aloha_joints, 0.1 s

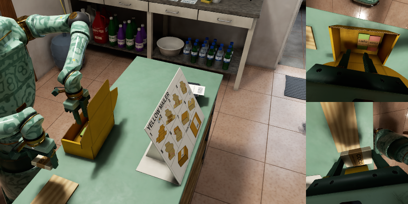R joints 99 45 -97 98 123 -101 -12, 498 -228 132, -1 1 -100, -99 -11 1, 79. L joints 113 9 -116 87 127 -80 95, 496 15 139, 8 0 -100, 1 100 0, 38. Torso joints 346. Base. Camera 1102 -639 950, -30 70 -65, 92 40 1
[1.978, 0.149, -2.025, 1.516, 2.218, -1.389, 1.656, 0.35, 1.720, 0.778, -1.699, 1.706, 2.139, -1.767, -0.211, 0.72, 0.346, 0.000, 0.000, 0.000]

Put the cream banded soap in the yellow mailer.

[2.019, 0.291, -2.006, 1.646, 2.216, -1.430, 1.512, 0.31, 1.722, 0.778, -1.699, 1.707, 2.140, -1.768, -0.209, 0.60, 0.345, 0.000, 0.000, 0.000]
